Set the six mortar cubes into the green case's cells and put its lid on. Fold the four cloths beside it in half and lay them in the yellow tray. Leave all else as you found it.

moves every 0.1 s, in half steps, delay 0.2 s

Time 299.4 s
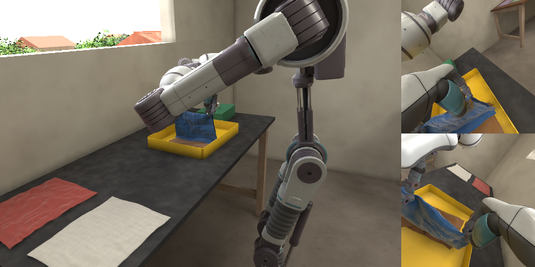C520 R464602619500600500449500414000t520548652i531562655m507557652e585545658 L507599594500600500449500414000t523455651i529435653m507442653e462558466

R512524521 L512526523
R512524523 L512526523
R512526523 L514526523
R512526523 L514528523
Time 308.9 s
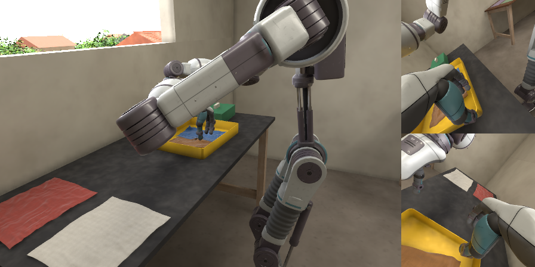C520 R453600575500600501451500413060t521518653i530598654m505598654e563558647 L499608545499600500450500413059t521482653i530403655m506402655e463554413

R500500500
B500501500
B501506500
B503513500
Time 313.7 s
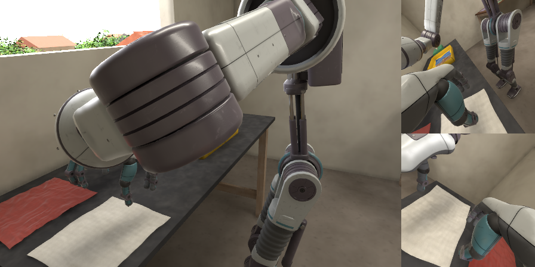C520 R406609449500600501451501413072t521512653i530604654m505604654e494574555 L449609424500600500450500413072t521488653i530396655m506396655e490515317

R475520440 L475518442t500501500i500499500
R482512456e480486466 L484512458
R487508473t500499500e483482484 L489508473
R494504489e491488496 L494504487
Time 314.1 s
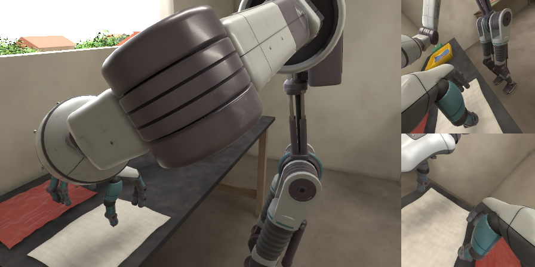C520 R400614434500600501451501413074t522511653i530606654m505605654e488573540 L443613409500600500450500413074t521489653i530395655m506395655e494512315

Re498498500
R500500500
hold
hold
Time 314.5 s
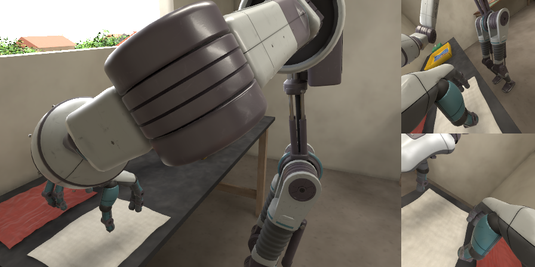C520 R399615431500600501451501413075t522511653i530606654m505605654e486570538 L442614407500600500450500413074t521489653i530395655m506395655e495512314

hold
R500512500 L500510500
R500524500500500498500 L498524498
R502540498e500500502 L499538496e489508506
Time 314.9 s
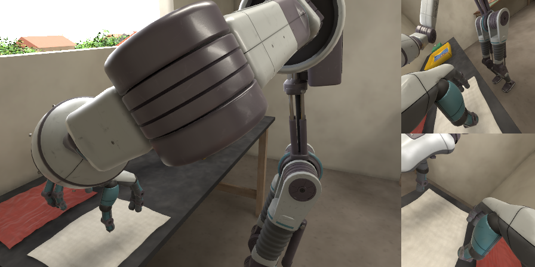C520 R399615431499600501451500413075t522511653i530606654m505605654e486570538 L442614407499600500450500413074t521489653i530395655m506395655e495512314

R500548498e494492509 L499548496
R498554500e499500504 L498552498
R498552500498502500500e507510493 L498552498
R500546498e508512491 L501546496
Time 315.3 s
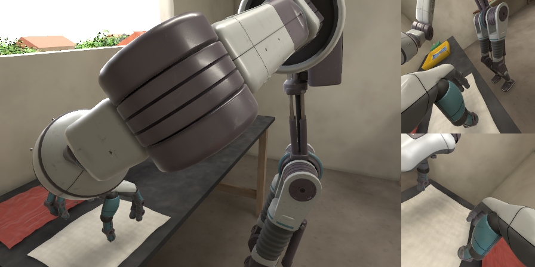C520 R399623431500600501451501413075t522511653i530606654m505605654e485570538 L442623406500600500450500413074t521489653i530395655m506395655e493514316

R500536498e500500498 L500538498
R502530498e493492503 L500528500
R500520502e493488505 L500518500
Re495492503
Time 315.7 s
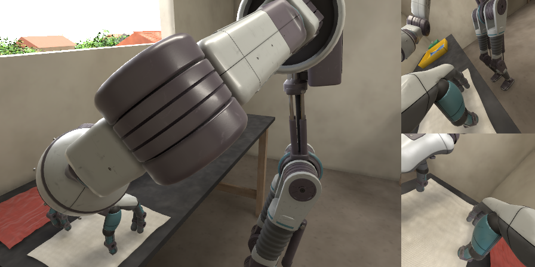C520 R399633431501600501450501413075t522511653i530606654m505605654e486571537 L442632405500600500450500413074t521489653i530395655m506395655e491518318

hold
hold
L500500500
R500500500
R500504500 L500502500
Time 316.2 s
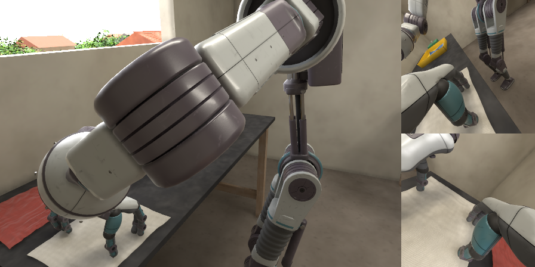C520 R399635431500600500450501413075t522511653i530606654m505605654e485570538 L442634405499600500450500413074t521489653i530395655m506395655e490519318

L500502500
R500504500 L500504500
R500504500
R500506500 L500504500
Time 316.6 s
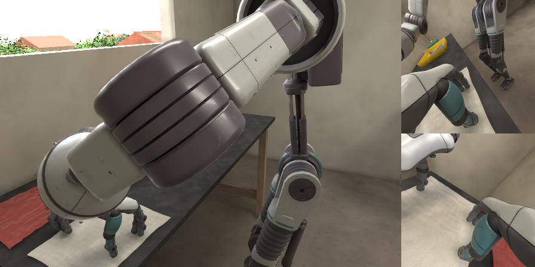C520 R399635431500600500450501413075t522511653i530606654m505605654e486570538 L442634405500600500450500413074t521489653i530395655m506395655e490519318

R500506498
R500504498 L500502500
R500504500 L500502500
R500506500 L500504500
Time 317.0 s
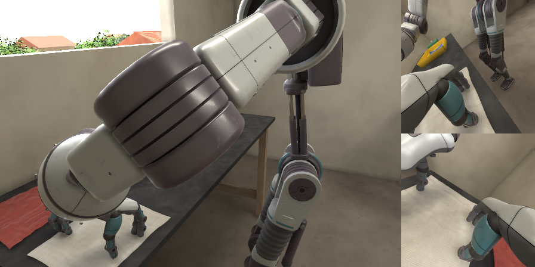C520 R399636431500600500450501413075t522511653i530606654m505605654e486570538 L442635405500600500450500413074t521489653i530395655m506395655e490520318

R500506500m501501501 L500504500
Rm501502501 L500504500
L498504500
hold
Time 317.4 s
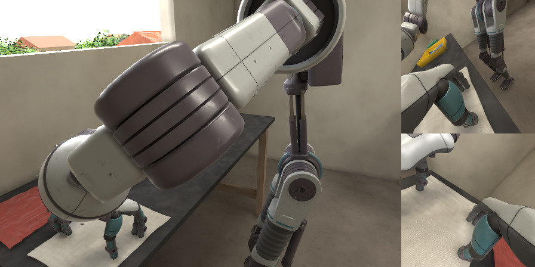C520 R399636431500600500450500413074t522510653i530606654m506604654e486571537 L442635405500600500450500413074t521489653i530395655m506395655e490520319

R502506500m500503501 L498504500m500499500
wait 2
R500506500m501503501 Li499499500
R500506500500498498500 Lm500498500
L498502500500500500500
R502504500m501504501
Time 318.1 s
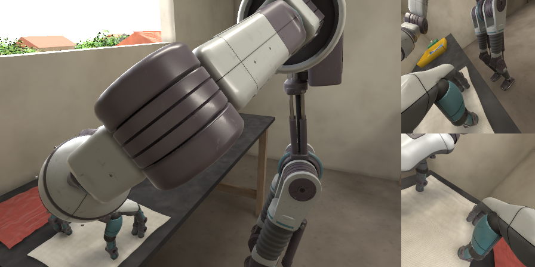C520 R399636431500600500450500414074t521511653i530606654m506605654e486571538 L442636406500600500450500413074t521489653i530395655m506395654e490520319

R502504500500500500500 L498502500i500498500
hold
Rm500504501
Rm500503501
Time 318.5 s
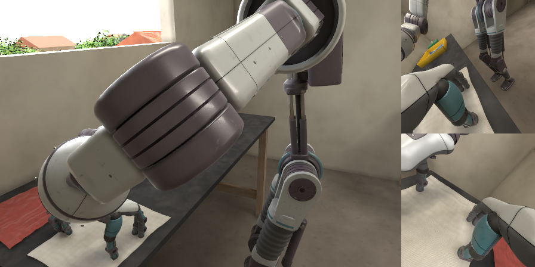C520 R399636431499600499450499414075t522511653i530606654m506605654e486571538 L442636406500600500450500413074t521489653i530395655m506395654e490521319

Lt501501500i500498499
hold
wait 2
R500506500498500500500t500499501m500503501 L498504500i500501501
hold
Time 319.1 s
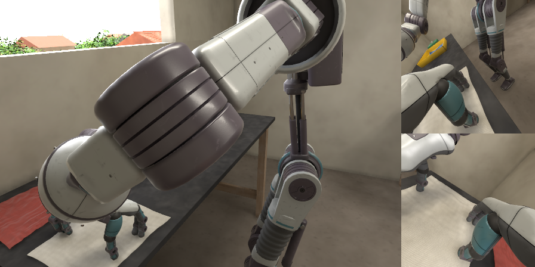C520 R399636431499600499450499413075t521511653i530606654m506606655e487571538 L442636406500600500450500413075t522490653i530393654m506395654e490521319

L498504500500498498500
Lt499500500i500501500m500498501
Rt501501499i499497500m500500499 L498504498500500500500
Rt501506500i499494501m500497499 Li500501500
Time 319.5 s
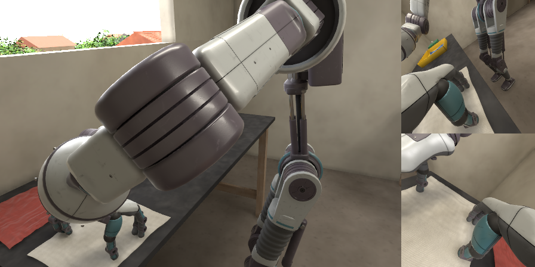C520 R399636431499600498450498413076t521511654i530606654m506607655e487571538 L442636406501600501451501413075t522490653i530394655m506394654e490521319

Rt501511499i500491500m500495499
Ri500493500 Lm500499500
Rt501508500m500496500
Rm500496500
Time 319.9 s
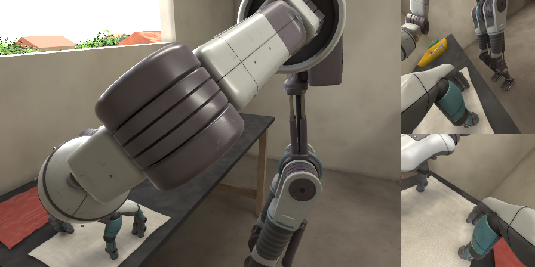C520 R399636431499600499450499413069t521512653i530598655m506604654e487571538 L442636405500600501450501413075t522489653i530394655m506394655e490521319

hold
Rt500504500
Lm500500501
Rt500503500
R498504500i500501500 L500502500
R498504500500500500500
Rt500502500 L498504500
R500506500t500505500i500499500m500498500 Lt500498500i500502500m500502500
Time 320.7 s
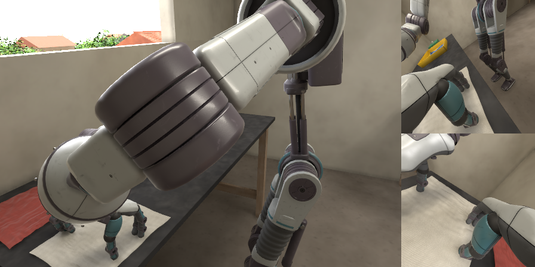C520 R399636431500600499450499413065t521514653i530597654m506601654e487571538 L442636406500600501450501413075t521490653i530395655m506394655e490521319

Rt501512499i500494499m500496499 Lt500495500i500505500m500506500
Rt501521498i500489499m500493499 Lt500491500i500508500m500510500
Rt502526496i500486498m500491499 Lt500489500i500510500m500512500
Rt502523496i500487498m500491499 L498504498t500489500i500511500m500513499
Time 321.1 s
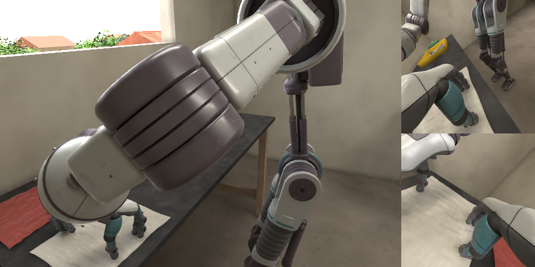C520 R399636431500600499450499413058t521518653i530593654m506598654e486571538 L442636406500600501450501413071t521488653i530398655m506396655e490521319

Rt501517496i500489498m500491499 Lt500490500i500511500m500512499
Rt500511498i500491499m500490499 Lt500490500i500506500m500506500
Ri500493499m500492499 Lt500496500i500501500m499500500
R500504502t498483505i500511503m500502502 Lt501492498i500508498m500503499
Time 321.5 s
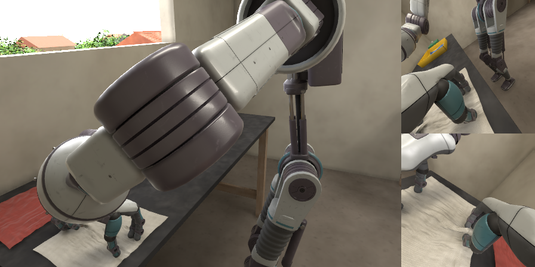C520 R399637431499600499450499413019t523544649i530578652m506588653e487571538 L442636405500600501450501413049t521479654i530409655m506410654e490521319

Rt499488504i500507503m500503502 L500504500t501482496i500515497m500508498
Rt500497502i500502501m500501501 L500502500t502477495i500518496m500510498
Rt500504500i500494499m500499500 L500502498t501481496i500514497m500508498
Rt500502500i500496499 Lt501492498i500507499m500506499
